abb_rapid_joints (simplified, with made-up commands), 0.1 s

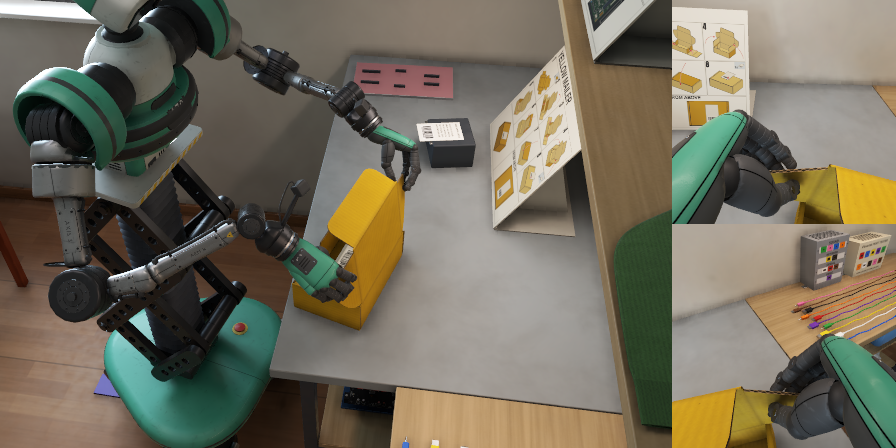R joints 22 38 -28 118 17 -67 88, 540 -146 985, 35 53 -78, 84 -54 1, 5, tips 14 33 124, 21 53 126, 4 54 126, -13 59 122, -28 53 110. L joints 25 38 -28 114 22 -63 82, 556 147 986, 32 -54 -78, -87 -49 -2, 7, tips 14 -32 124, 21 -55 125, 4 -52 126, -13 -58 122, -28 -53 109. Torso joints 321. Base. Camera 868 -988 2000, -28 66 -70, 93 38 -1
T_ROB_R: MoveAbsJ [22.3,38.5,-28.0,117.7,17.5,-67.0,87.9], v10, fine, tool0;
T_ROB_R: g_MoveTo 5.5;
T_ROB_R: Set_thumb [14.4,33.0,124.4];
T_ROB_R: Set_index [21.2,53.4,125.6];
T_ROB_R: Set_middle [3.9,53.6,125.8];
T_ROB_R: Set_ring [-12.8,59.4,122.2];
T_ROB_R: Set_little [-28.1,53.1,109.5];
T_ROB_L: MoveAbsJ [24.5,38.2,-27.6,113.7,21.8,-63.5,82.1], v10, fine, tool0;
T_ROB_L: g_MoveTo 7.0;
T_ROB_L: Set_thumb [13.8,-31.8,124.5];
T_ROB_L: Set_index [20.7,-55.4,125.3];
T_ROB_L: Set_middle [3.9,-52.2,125.9];
T_ROB_L: Set_ring [-12.8,-58.0,121.8];
T_ROB_L: Set_little [-27.6,-53.4,109.3];
Set_torso [321.3];
Set_base [0.0,0.0,0.0];

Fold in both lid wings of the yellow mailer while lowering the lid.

T_ROB_R: MoveAbsJ [15.1,32.9,-27.2,121.5,1.1,-67.5,101.8], v300, fine, tool0;
T_ROB_R: g_MoveTo 0.0;
T_ROB_R: Set_thumb [15.9,42.1,122.4];
T_ROB_R: Set_index [20.7,51.4,124.1];
T_ROB_R: Set_middle [3.9,50.0,124.8];
T_ROB_R: Set_ring [-12.8,57.1,121.1];
T_ROB_R: Set_little [-27.1,49.2,109.5];
T_ROB_L: MoveAbsJ [16.8,33.2,-25.8,118.3,6.5,-63.6,96.0], v400, fine, tool0;
T_ROB_L: g_MoveTo 5.0;
T_ROB_L: Set_thumb [14.8,-32.1,124.4];
T_ROB_L: Set_index [20.7,-51.0,125.2];
T_ROB_L: Set_middle [3.9,-51.7,124.8];
T_ROB_L: Set_ring [-12.6,-56.2,121.0];
T_ROB_L: Set_little [-27.6,-52.7,109.3];
Set_base [-0.1,-0.1,0.0];
